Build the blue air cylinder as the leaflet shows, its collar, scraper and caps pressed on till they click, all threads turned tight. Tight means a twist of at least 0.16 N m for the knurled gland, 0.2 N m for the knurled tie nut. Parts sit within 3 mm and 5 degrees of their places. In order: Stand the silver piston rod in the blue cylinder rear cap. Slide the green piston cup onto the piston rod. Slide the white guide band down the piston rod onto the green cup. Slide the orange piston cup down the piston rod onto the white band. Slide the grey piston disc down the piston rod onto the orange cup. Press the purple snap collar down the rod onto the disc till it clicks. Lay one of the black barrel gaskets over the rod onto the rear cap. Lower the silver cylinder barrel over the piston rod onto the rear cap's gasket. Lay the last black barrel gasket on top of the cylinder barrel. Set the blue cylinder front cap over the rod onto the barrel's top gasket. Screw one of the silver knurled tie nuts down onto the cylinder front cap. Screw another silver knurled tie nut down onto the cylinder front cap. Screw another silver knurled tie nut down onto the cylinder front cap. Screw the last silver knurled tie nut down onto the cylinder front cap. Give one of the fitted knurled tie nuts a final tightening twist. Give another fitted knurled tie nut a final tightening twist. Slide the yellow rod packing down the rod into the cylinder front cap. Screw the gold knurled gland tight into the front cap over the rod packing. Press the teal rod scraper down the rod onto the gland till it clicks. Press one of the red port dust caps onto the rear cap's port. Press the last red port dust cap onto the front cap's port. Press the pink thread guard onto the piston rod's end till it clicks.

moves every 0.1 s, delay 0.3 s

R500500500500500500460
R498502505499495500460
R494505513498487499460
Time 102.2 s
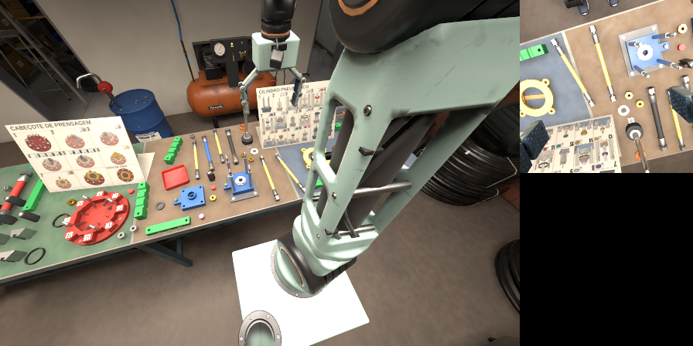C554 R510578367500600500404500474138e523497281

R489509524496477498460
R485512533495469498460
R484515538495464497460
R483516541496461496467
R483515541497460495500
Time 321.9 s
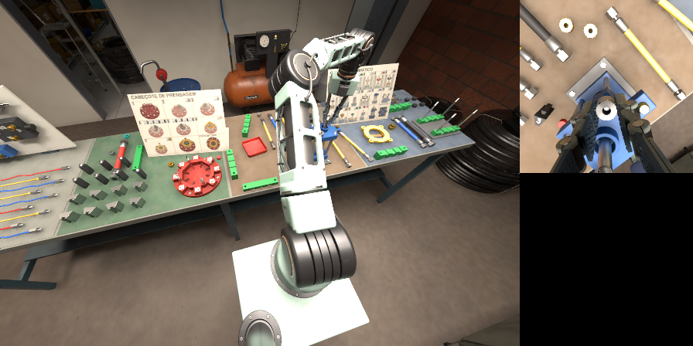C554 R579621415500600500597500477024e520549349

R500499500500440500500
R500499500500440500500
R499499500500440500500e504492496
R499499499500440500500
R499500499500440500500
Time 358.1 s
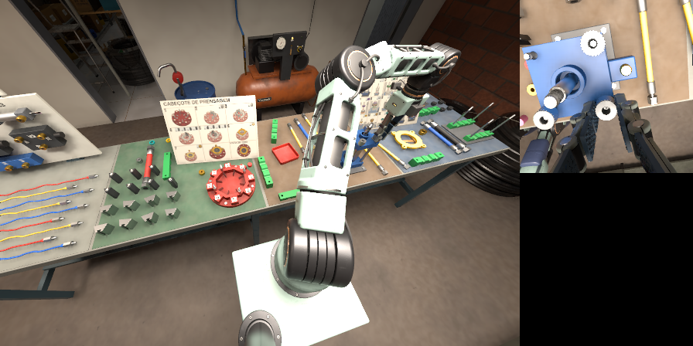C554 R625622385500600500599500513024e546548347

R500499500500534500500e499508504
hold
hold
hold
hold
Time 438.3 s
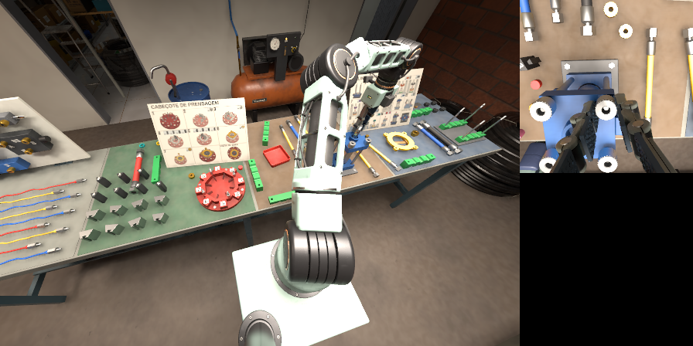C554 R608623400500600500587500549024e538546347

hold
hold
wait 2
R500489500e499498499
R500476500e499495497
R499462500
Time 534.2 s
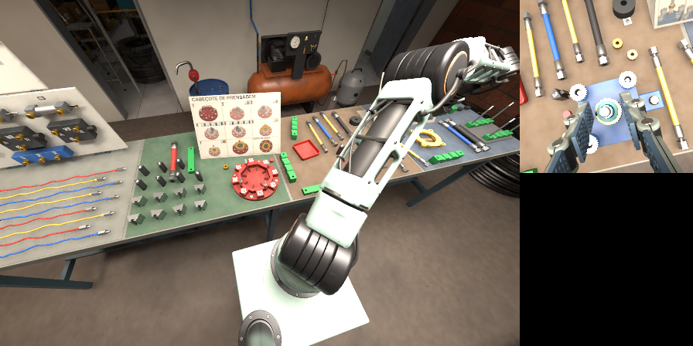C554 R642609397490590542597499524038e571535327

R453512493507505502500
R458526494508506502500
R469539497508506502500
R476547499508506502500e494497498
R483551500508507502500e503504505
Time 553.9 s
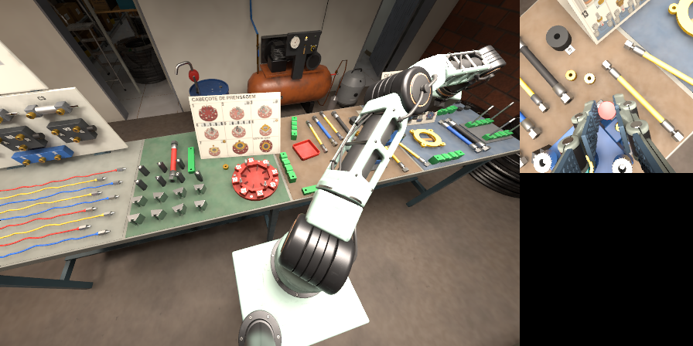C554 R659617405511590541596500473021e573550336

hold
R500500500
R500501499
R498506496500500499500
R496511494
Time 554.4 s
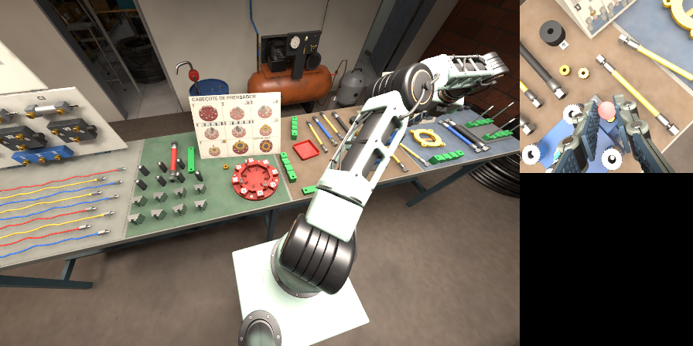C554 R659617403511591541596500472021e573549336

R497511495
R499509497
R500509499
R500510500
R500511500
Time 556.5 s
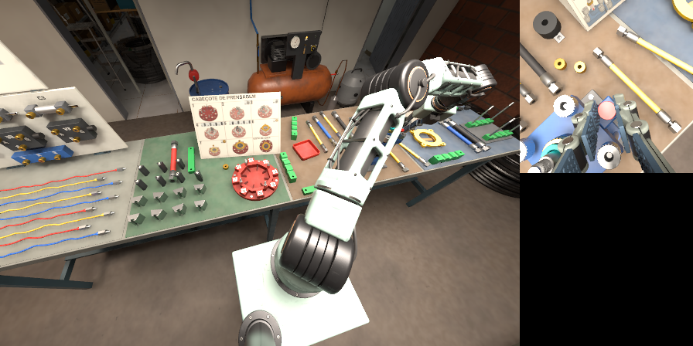C554 R658624401512590541596500472021e570548337

hold
hold
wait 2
R500489500
R503478499500498500535
R515472494500490500500
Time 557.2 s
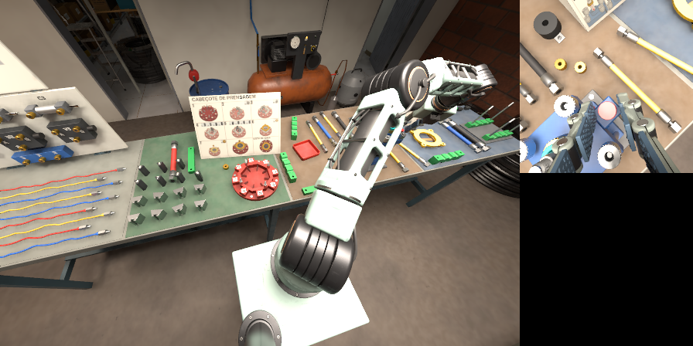C554 R658624401512590541596500472030e570548337

R523476486500481500500
R509485472500474501500
R484492462500471501500
R464495461501474500500e481468495
R456499464500479500500
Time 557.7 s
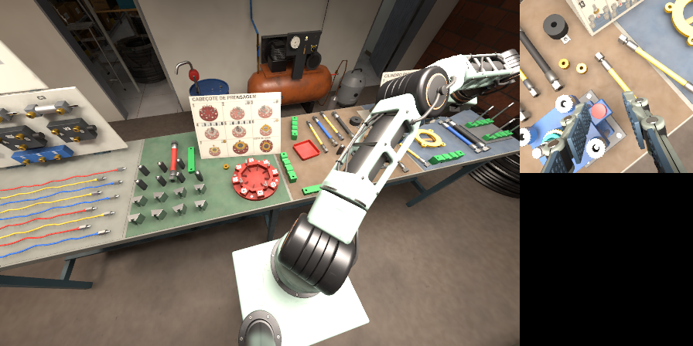C554 R664613396504591542600499491057e582550328

R454503467499482500500
R452507468499483501500
R452513471499486501500
R454520474498489501500
R456528478498491501500e477486500
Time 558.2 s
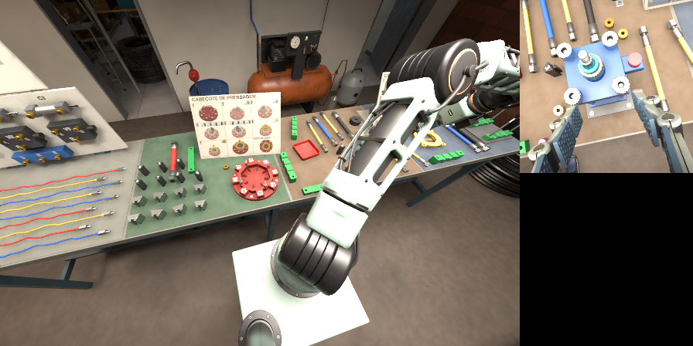C554 R644612377487590541594499533065e569531325

R458534482499494501500
R462539486499496501500
R464542489
R468540491
R470537492499500500500
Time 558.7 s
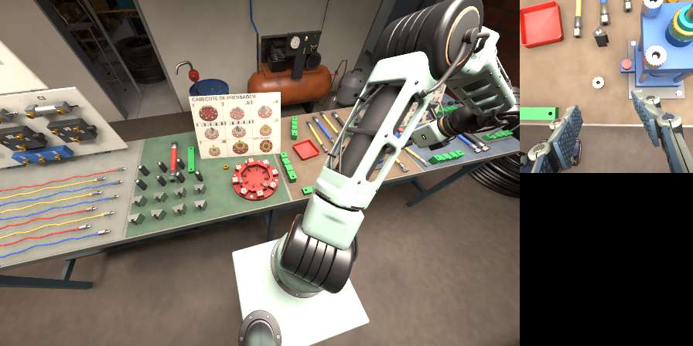C554 R621626365480590538588499548065e558523324

R477530493
R481525495
R488516497
R493510498
R496505499
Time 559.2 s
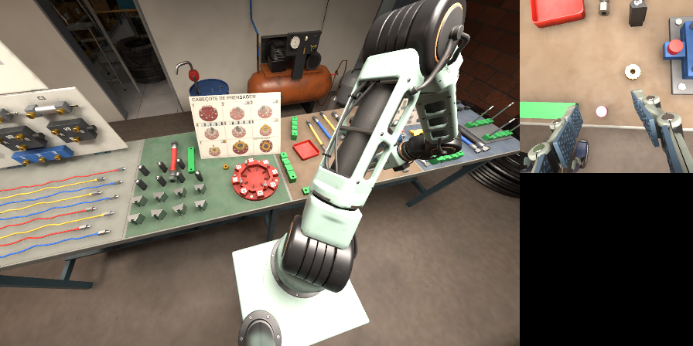C554 R606646360479591537587500549065e555524326

hold
hold
hold
R501510499500500500466e502507506
R501520499
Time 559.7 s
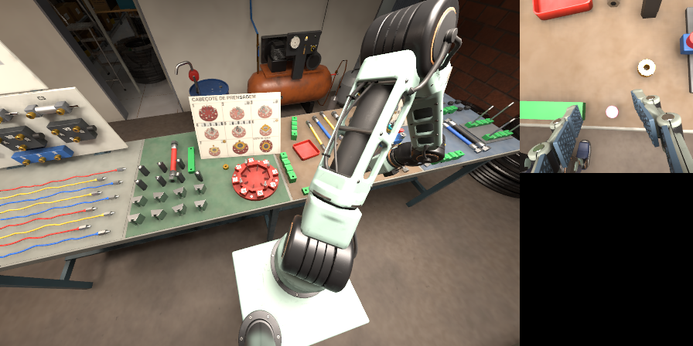C554 R603649360479591537587500549065e555525327

R501525499
R501524499
R500523500
R500521501
R500517500
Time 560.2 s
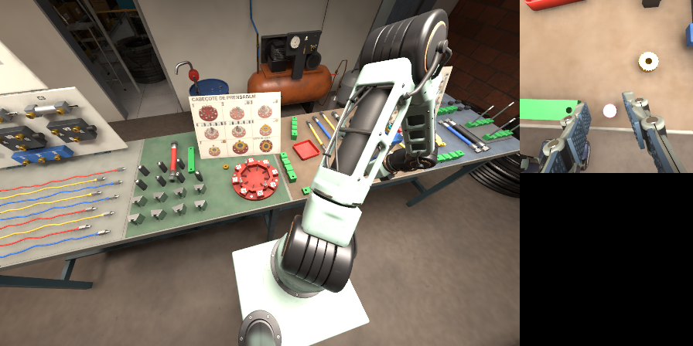C554 R603659359479591537587500549030e559531331

R500511499
R500505500
hold
hold
hold
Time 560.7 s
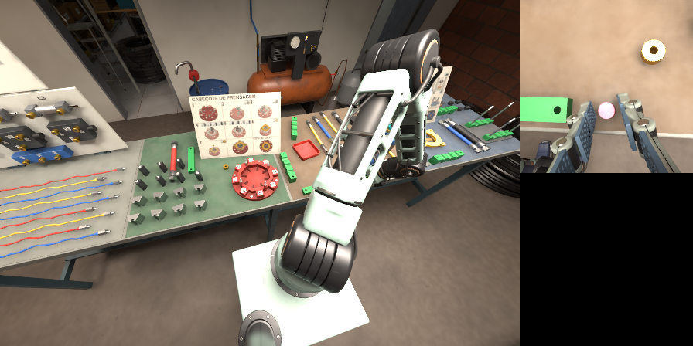C554 R603667359479591537587500549031e562535333

R500500499500500499478
hold
hold
hold
hold
hold
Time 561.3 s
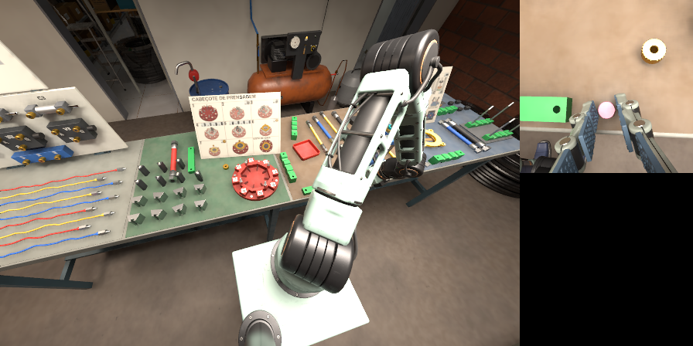C554 R603667359480591537587499549019e562535333

hold
hold
hold
hold
R500490501
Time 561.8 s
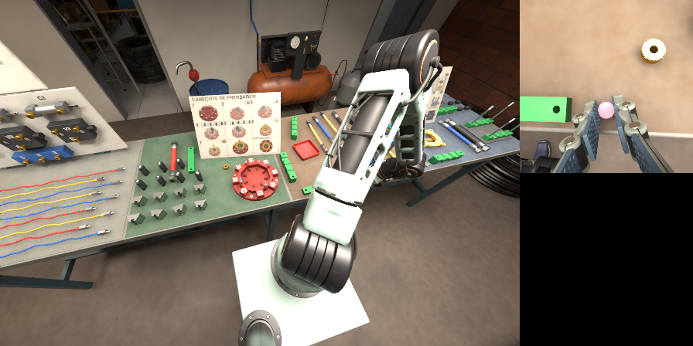C554 R603667359480591537587499549018e562535333

R500478501
R502465502500501500500
R505459504
R512456510500502501500e486483490
R519457515500504501500e490489494
R523458519500505501500e494492496
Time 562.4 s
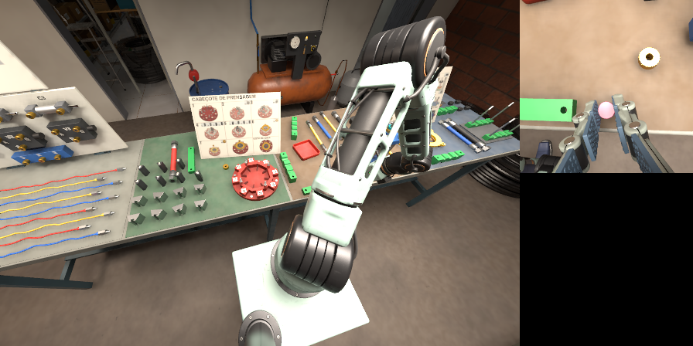C554 R604656360481591537588499548018e557527328

R525459520500505500500
R525461521500505500500
R527461522501505500500
R529462523501506500500
R529464523501506500500
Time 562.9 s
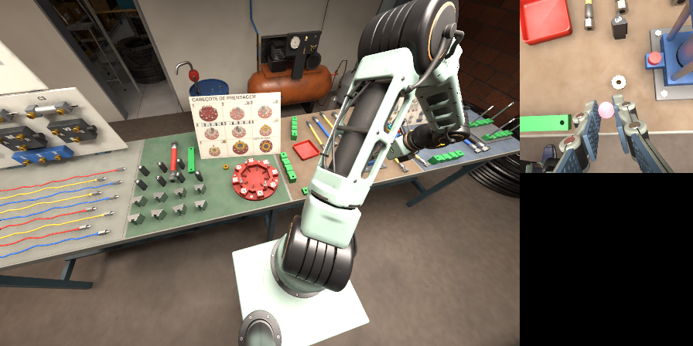C554 R615633369483591538591500542018e554523326

R530466524500505500500
R531467524500505500500
R529472523501505500500
R527474522502505500500
R522480518501504500500
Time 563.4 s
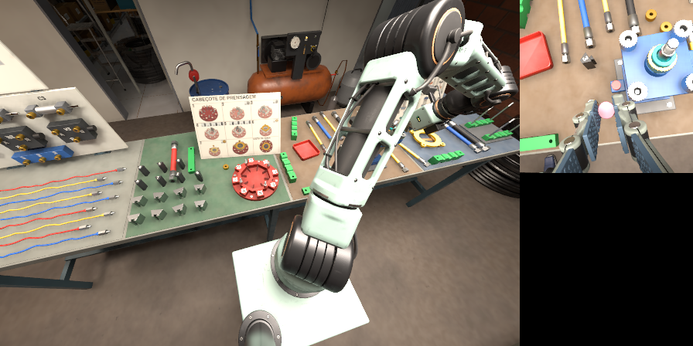C554 R630613381486591539595500532018e560528327

R517485514501503500500
R512490510
R508494505501501499500
R503497503
R501499501
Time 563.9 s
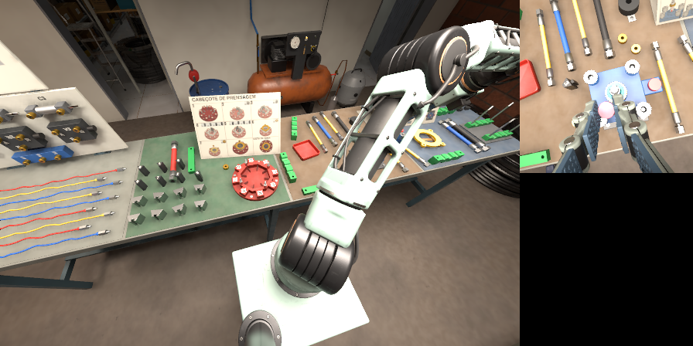C554 R642601391489591540597501525018e570535328

hold
hold
R498505507
R497509513
R498510513
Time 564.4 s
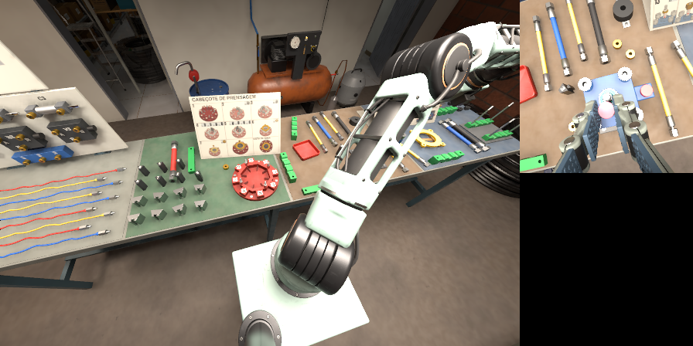C554 R643600392490591541597500525018e570535328

R499509508500500499500
R499509503e497504505
R499509501e497504505
R500512500
R500512500
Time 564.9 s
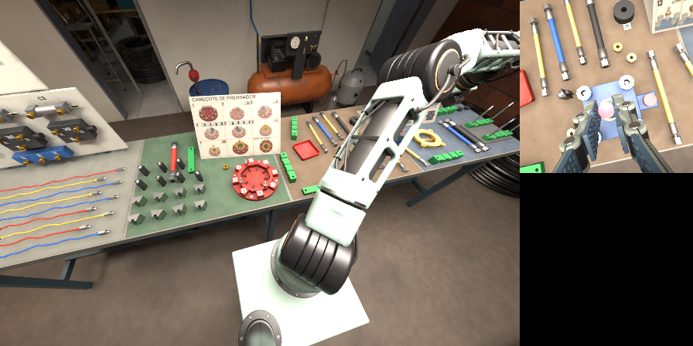C554 R642604397490591541597499525018e570538330

R500512500
R500512500
R501516500
R501519500
R501520501
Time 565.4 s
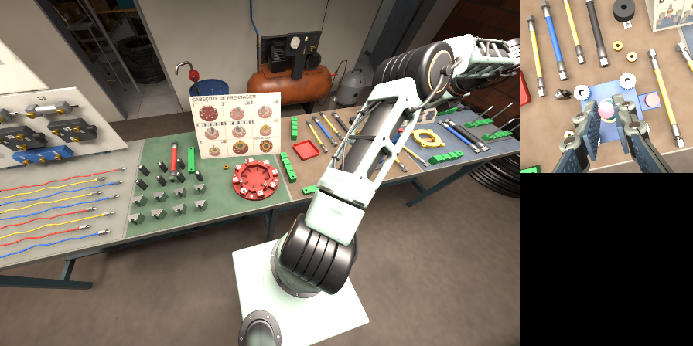C554 R643608397491590542597498525018e570539332

R501519501
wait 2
R501513501
R501507501
R501503501
R501500501
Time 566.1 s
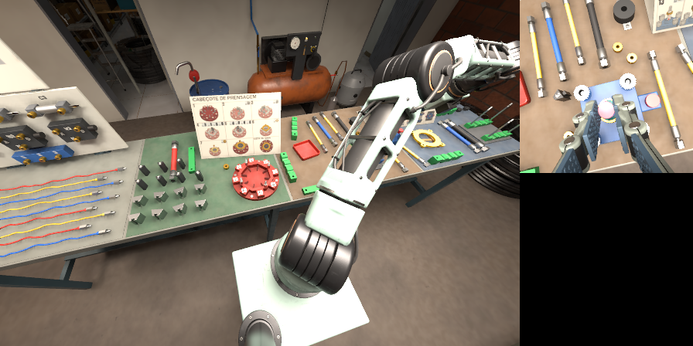C554 R643608397491590542597498525018e570539332

R500499500
hold
hold
R500499500499500500510
hold
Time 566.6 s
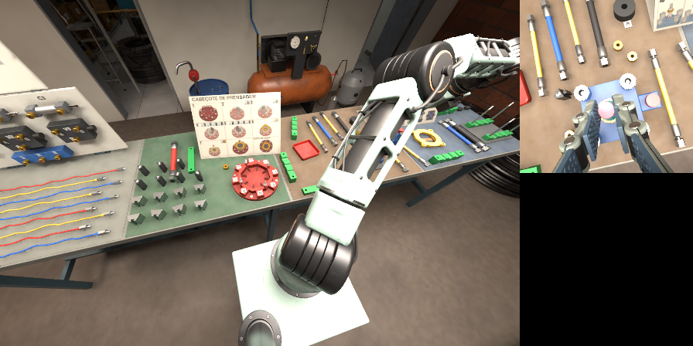C554 R642608397490591541597499525018e570539331

hold
hold
hold
hold
R500489499
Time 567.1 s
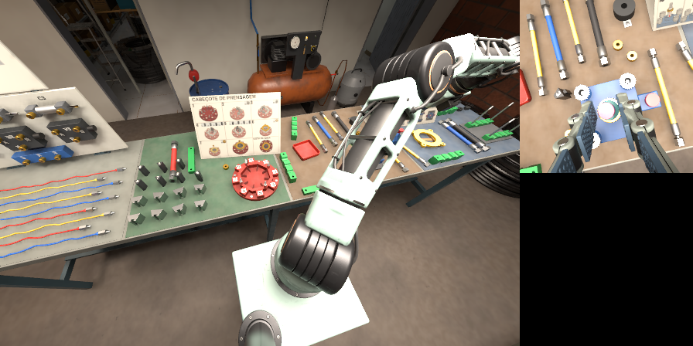C554 R642608397490591540597499525029e570539331

R501478496500500500540
R505472484501500500540
R507472471500500500540
R509476463500500500540
R509481461500500500540
R509487466500500501528
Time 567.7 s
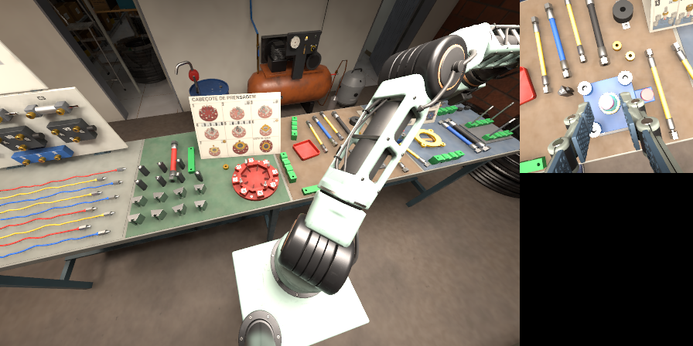C554 R644597390491591541597499525049e570534327

R507490474e502495492
R505493482
R502495489
hold
R501500498
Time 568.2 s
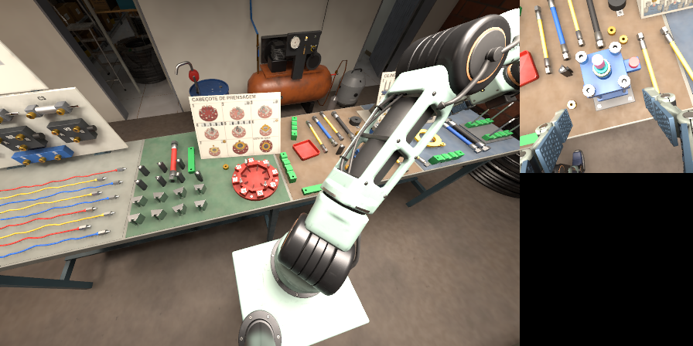C554 R648590374490591541597499525090e571529321

hold
hold
hold
hold
hold
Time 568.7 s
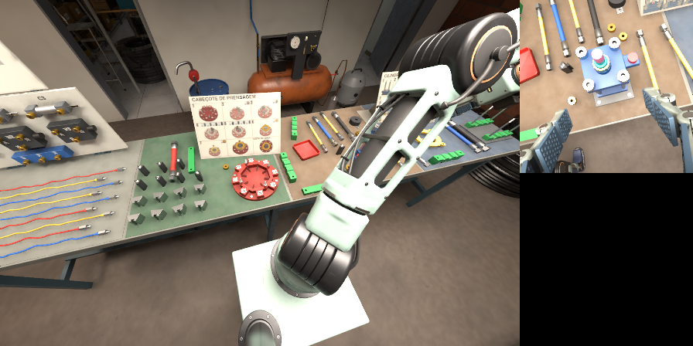C554 R648589372490591541597500525090e571528320

hold
hold
hold
hold
hold
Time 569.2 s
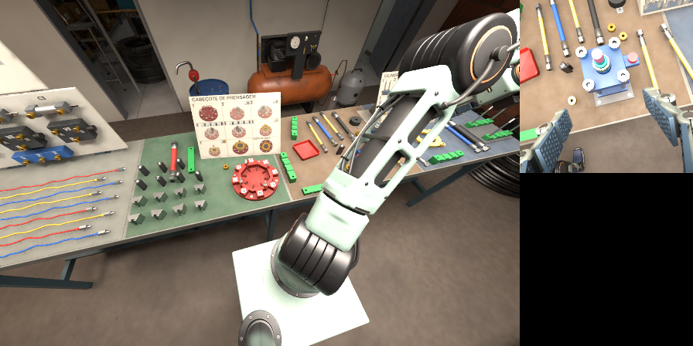C554 R648589372490591541597500525090e571528320

done
